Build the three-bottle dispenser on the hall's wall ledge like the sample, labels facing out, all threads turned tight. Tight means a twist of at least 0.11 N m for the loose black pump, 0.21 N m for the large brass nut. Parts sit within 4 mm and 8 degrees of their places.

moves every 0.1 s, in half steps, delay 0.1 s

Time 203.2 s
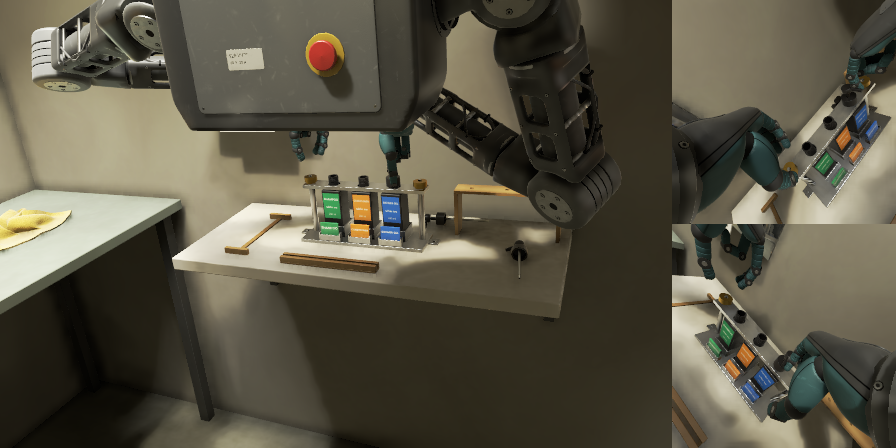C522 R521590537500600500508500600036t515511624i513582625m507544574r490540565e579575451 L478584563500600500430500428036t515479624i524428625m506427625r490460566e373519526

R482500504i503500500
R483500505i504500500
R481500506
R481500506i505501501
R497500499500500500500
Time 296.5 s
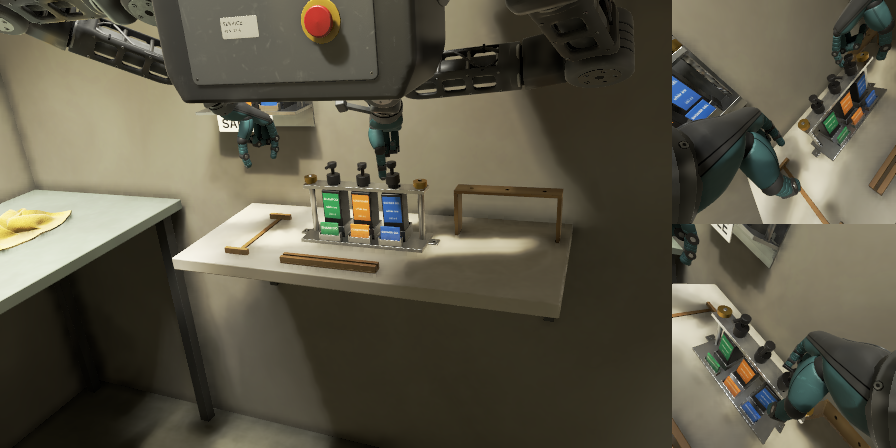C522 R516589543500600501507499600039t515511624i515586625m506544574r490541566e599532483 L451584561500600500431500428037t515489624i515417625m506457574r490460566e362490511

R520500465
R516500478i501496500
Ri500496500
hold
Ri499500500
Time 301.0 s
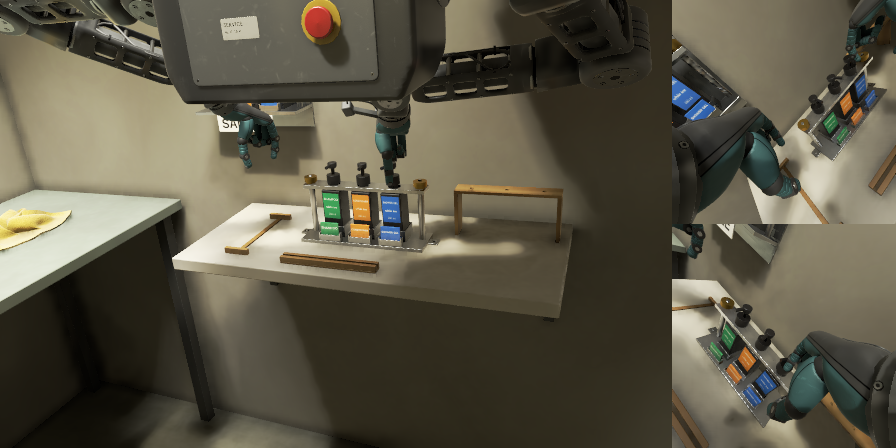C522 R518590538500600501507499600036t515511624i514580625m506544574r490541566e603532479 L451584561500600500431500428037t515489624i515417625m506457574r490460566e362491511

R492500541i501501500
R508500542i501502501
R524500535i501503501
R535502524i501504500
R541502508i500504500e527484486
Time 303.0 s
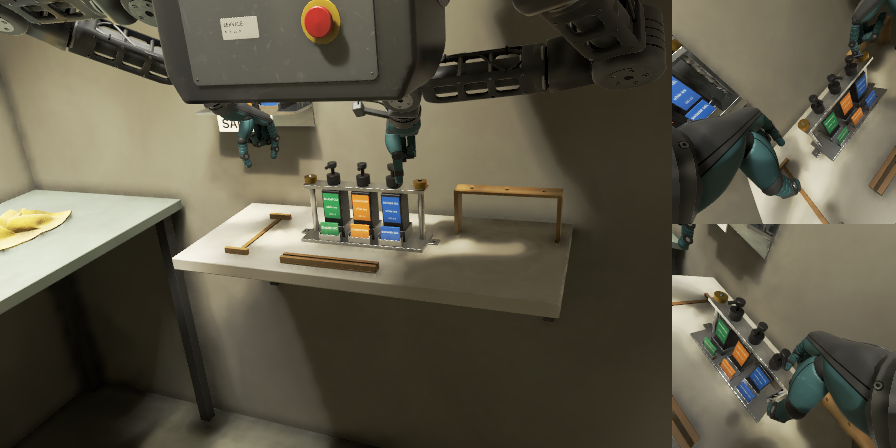C522 R523591537500600501507499600037t515511624i515582626m506544574r490541566e606532475 L451584561500600500431500428037t515489624i515417625m506457574r490460566e362490511

R488500499e493496510
R488500499
R487500499
R486500498
R485500500i503499500
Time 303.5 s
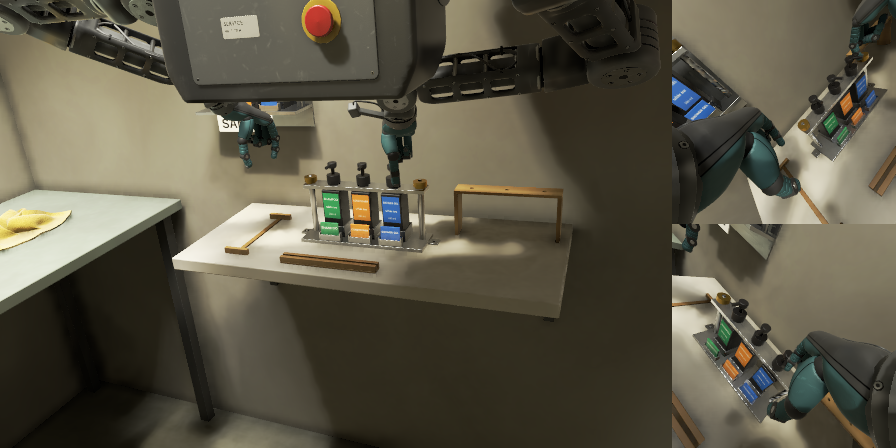C522 R521591537500600501508499600037t515511624i513582626m506544574r490541566e605532477 L451584561500600500431500428037t515489624i515417625m506457574r490460566e362490511

R483500501
R481500502
R480500504i504500500
R478500505
R499500498500500500500i505500500
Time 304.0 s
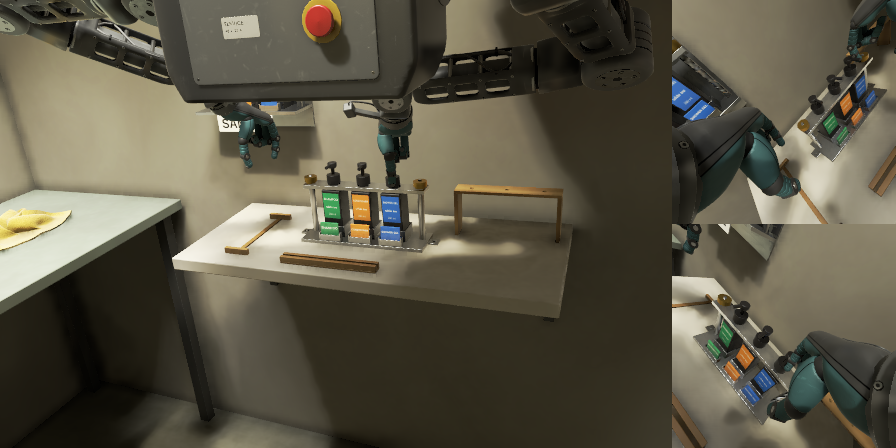C522 R520591537500600501509499600036t515511624i513581625m506544574r490541566e603533478 L452584561500600500431500428037t515489624i515417625m506457574r490460566e362490511

hold
hold
Ri503500501
hold
hold
R502484499i502500500
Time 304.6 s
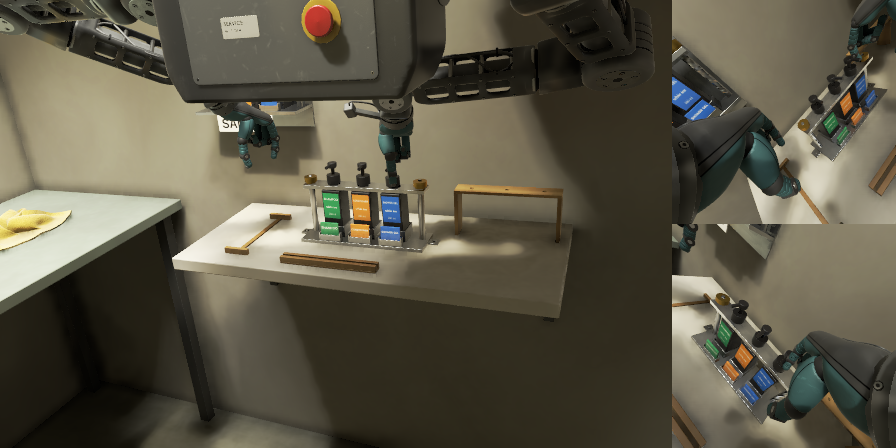C522 R521591537501600501510499600037t515511624i516582626m506544574r490541566e603533478 L451584561500600500431500428037t515489624i515417625m506457574r490460566e362490511

R502466504
R482460523i501501500
R457464541i499501500e462488547
R437472550498500501500i498500500e444492557
R434478549i498500500e437498552
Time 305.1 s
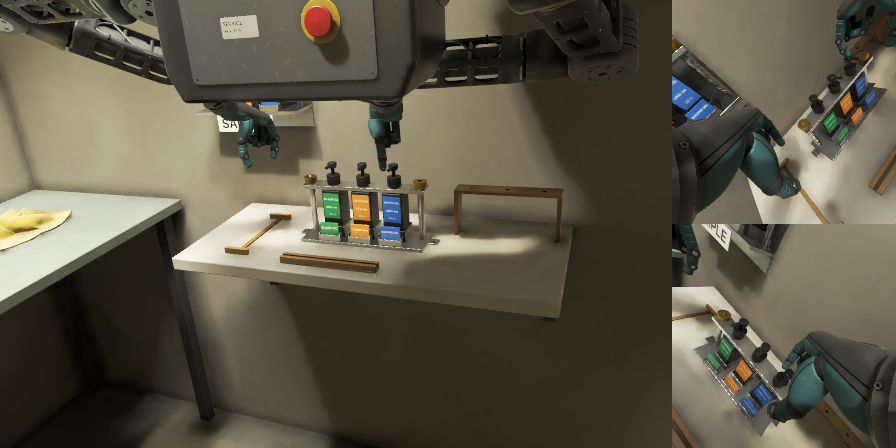C522 R515583543500600500508499600037t515511624i517582626m506544574r490541566e600531482 L451584561500600500431500428037t515489624i515417625m506457574r490460566e362490511

R444488538i498500500e447500539
R463492525
R483496512
R495498504
hold
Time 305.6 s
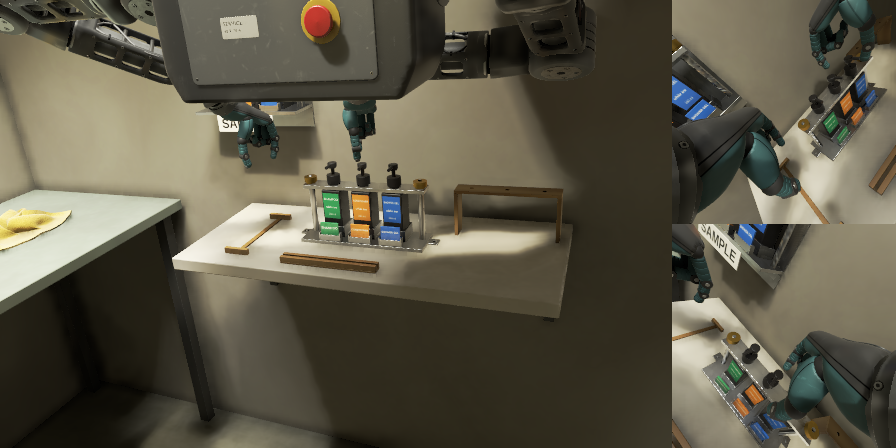C522 R504580550500600500509500600037t515511624i515583626m506544574r490541566e588530492 L451584561500600500431500428037t515489624i515417625m506457574r490460566e362490511

R500500500
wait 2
R489510496
R481520491
R475532489
R476540491
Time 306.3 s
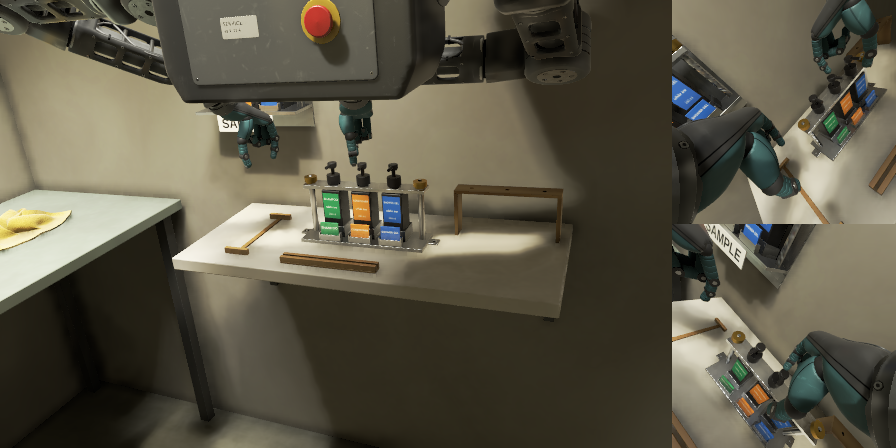C522 R501583549500600500509500600037t515511624i515583626m506544574r490541566e586531492 L451584561500600500431500428037t515489624i515417625m506457574r490460566e362490511

R484538494
R494530496
R504516494
R506506489
R508500488
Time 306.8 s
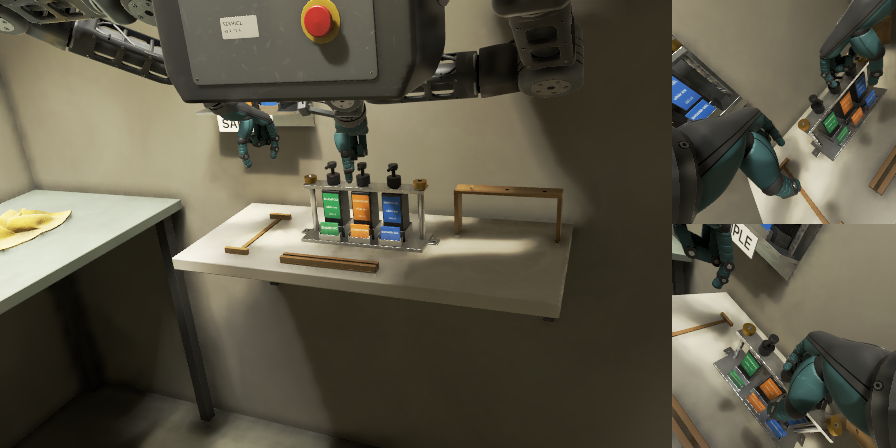C522 R499590547500600500509500600037t515511624i515583626m506544574r490541566e583536491 L451584561500600500431500428037t515489624i515417625m506457574r490460566e362490511

R510500489e514494496
R513500490
R514500492
R513500494
R514500496
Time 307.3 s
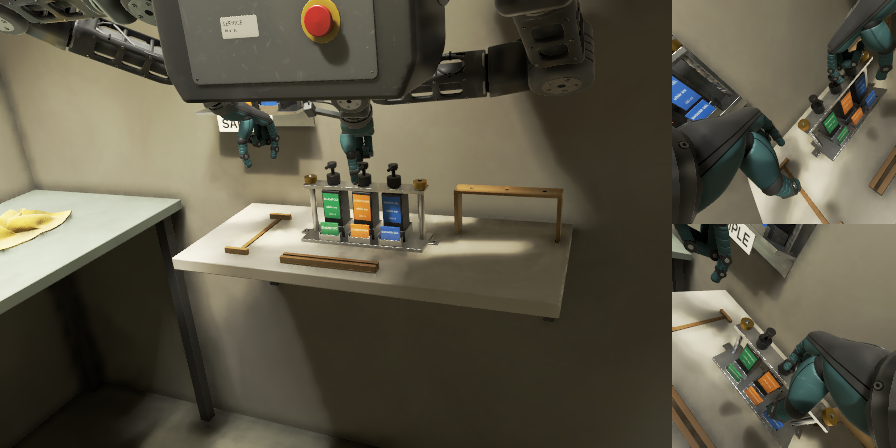C522 R502590544500600500509500600037t515511624i515583626m506544574r490541566e587535489 L451584561500600500431500428037t515489624i515417625m506457574r490460566e362490511

R514498498
R518500501500500500500
R521500504
R527500506
R533500516
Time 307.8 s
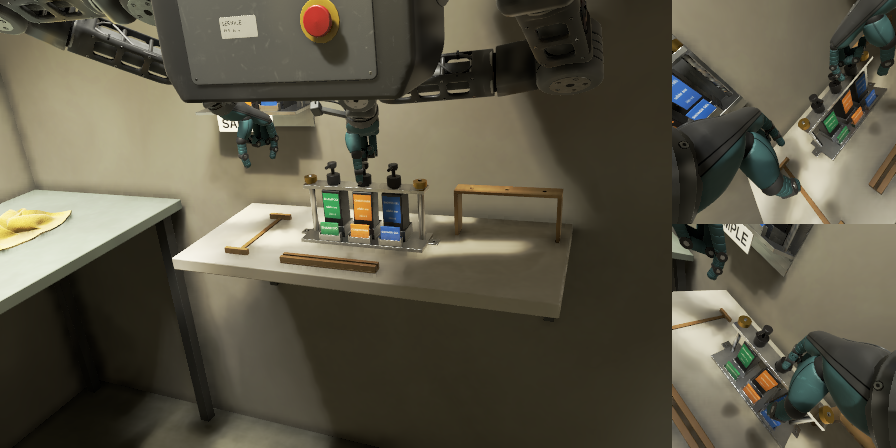C522 R504590544499600500507500600037t515511624i518583626m506544574r490541566e590535488 L451584561500600500431500428037t515489624i515417625m506457574r490460566e362490511

R537500530i497500499
R524500540i497502499
R505500541e491488515
R486498539i498504500
R475498533
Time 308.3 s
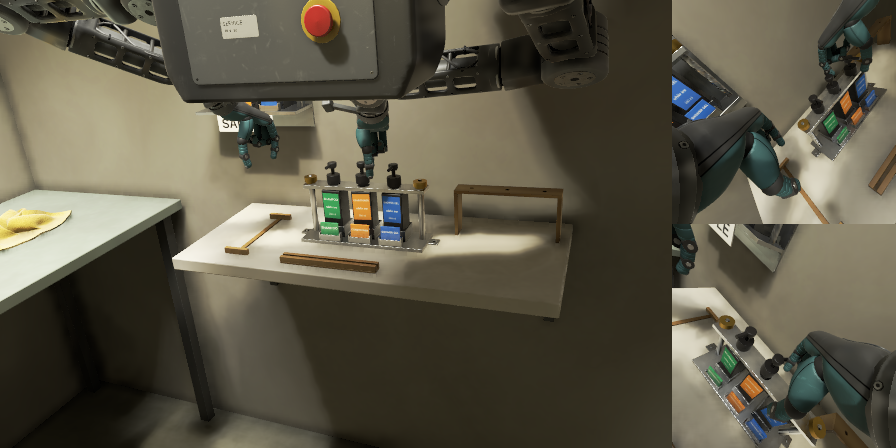C522 R510590552500600500508500600036t515511624i514580625m506544574r490541566e592533488 L451584561500600500431500428037t515489624i515417625m506457574r490460566e362490511

R462498519i500503500
R459500505i501503500
R460500489i502502500
R467500475
R481498462i502499500
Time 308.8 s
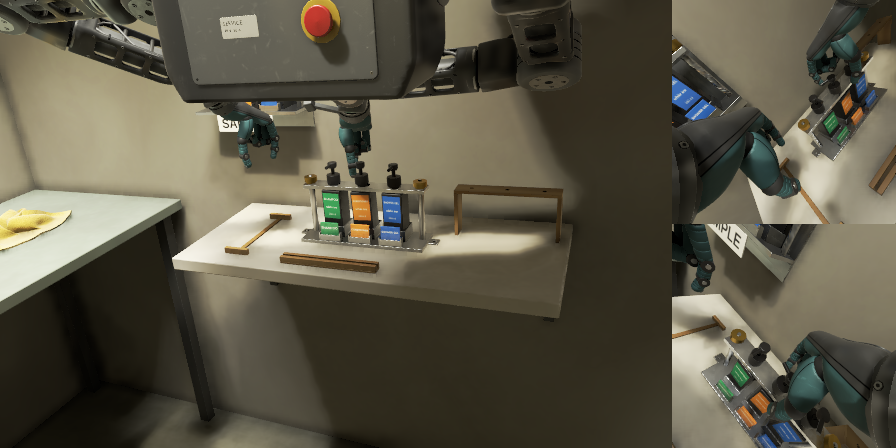C522 R500590554500600500509500600038t515511624i514585625m506544574r490541566e583534492 L451584561500600500431500428037t515489624i515417625m506457574r490460566e362490511

R495498459i501498501e510502493
R511498460i501497501e522498490
R523500468i500496500
R535500480i500495500
R541500493
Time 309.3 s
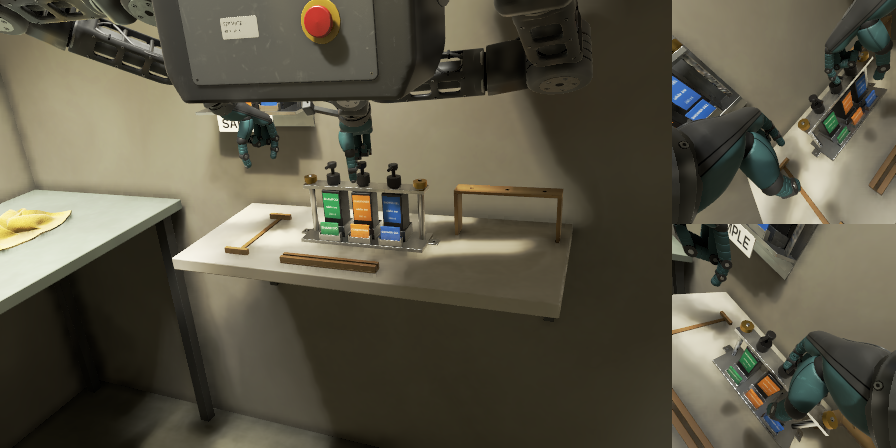C522 R502590545500600500508500600038t515511624i516584626m506544574r490541566e586535490 L451584561500600500431500428037t515489624i515417625m506457574r490460566e362490511

R542498510
R535500524
R521500537
R508500542i499502500e492488512
R491498539i499504500e480490520
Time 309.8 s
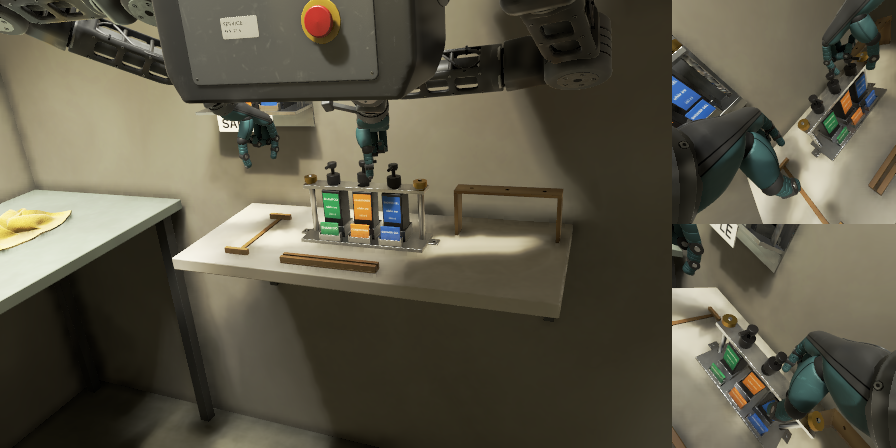C522 R510589550500600500508500600036t515511624i516579626m506544574r490541566e592533487 L451584561500600500431500428037t515489624i515417625m506457574r490460566e362490511

R478498534i499504500e472496521
R463500521i500505499e465504520
R458500508e464504518
R459500492
R466498478i500501500
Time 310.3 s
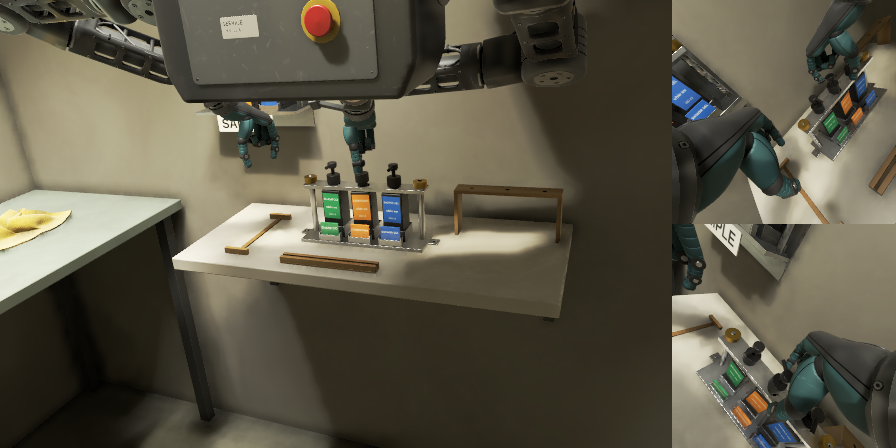C522 R502589555500600500508500600038t515511624i515584625m506544574r490541566e585532492 L451584561500600500431500428037t515489624i515417625m506457574r490460566e362490511

R478498466
R491498460
R508500459i501498501
R521500464i501496501
R533500477
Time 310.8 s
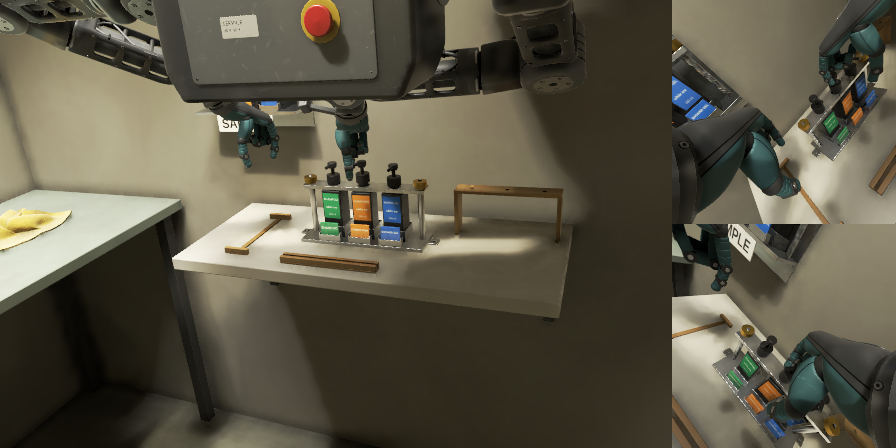C522 R499589547500600500508500600039t515511624i515586625m506544574r490541566e584534491 L451584561500600500431500428037t515489624i515417625m506457574r490460566e362490511

R542500490i500495500e537488486
R541500508
R534500522i500499500
R522500534i500501500
R511500539
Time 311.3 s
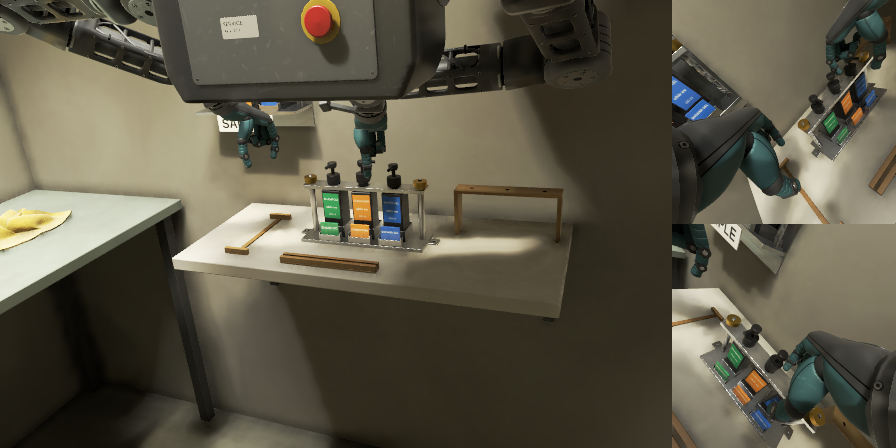C522 R509589547500600500508500600037t515511624i515581626m506544574r490541566e592532487 L451584561500600500431500428037t515489624i515417625m506457574r490460566e362490511

R492500541
R480500535
R485498520
hold
R500500500
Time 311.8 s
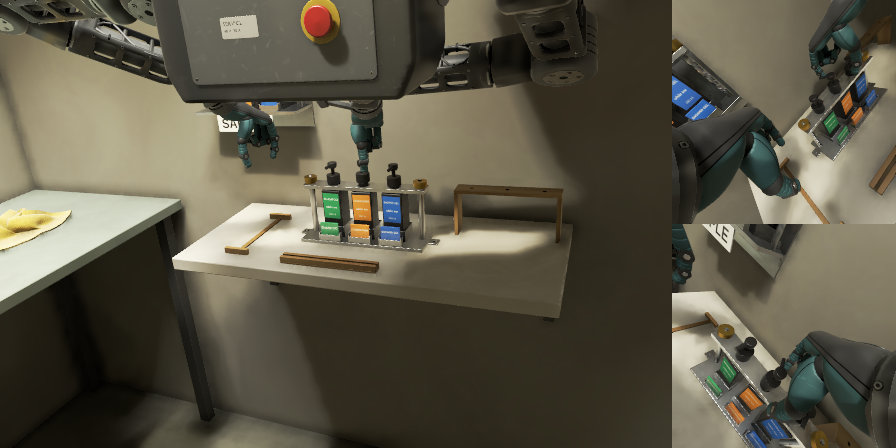C522 R507589555500600500508500600037t515511624i515582626m506544574r490541566e588532490 L451584561500600500431500428037t515489624i515417625m506457574r490460566e362490511

hold
R496500500
R481500502
R467502504e472500517
R462500493
